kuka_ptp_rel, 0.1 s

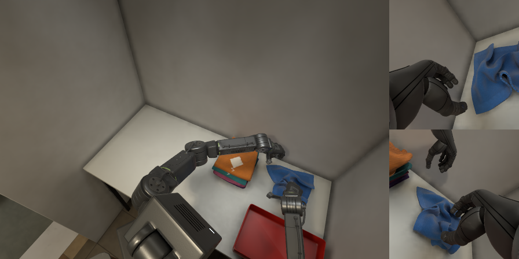R joints 54 9 -60 79 26 -60 32, 617 65 155, 16 9 -98, 87 46 18, 38, tips 13 15 104, 18 66 106, 3 66 105, -10 66 102, -23 67 92. L joints 56 32 -50 67 47 -53 13, 697 230 145, 11 -2 -99, -97 20 -11, 37, tips 13 -15 104, 18 -64 105, 3 -65 105, -10 -65 102, -23 -67 92. Torso joints 780. Base. Camera 92 -73 1069, 27 56 -78, 89 -45 -1

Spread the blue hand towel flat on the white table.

R: PTP_REL {A1 1.31, A2 -2.52, A3 -0.17, A4 -5.13, A5 1.07, A6 0.60, A7 -1.74}
R: GRIP(29.3)
R: SET_thumb({thumb_x -0.3, thumb_y 5.3, thumb_z -0.8})
R: SET_index({index_x 0.0, index_y -3.5, index_z 0.0})
R: SET_middle({middle_x 0.0, middle_y -1.7, middle_z 0.0})
L: PTP_REL {A1 0.93, A2 -1.24, A3 0.00, A4 -3.13, A5 1.67, A6 0.35, A7 -3.15}
L: GRIP(36.4)
L: SET_thumb({thumb_x 0.0, thumb_y 1.3, thumb_z 1.0})
L: SET_middle({middle_x 0.0, middle_y 1.1, middle_z 0.0})
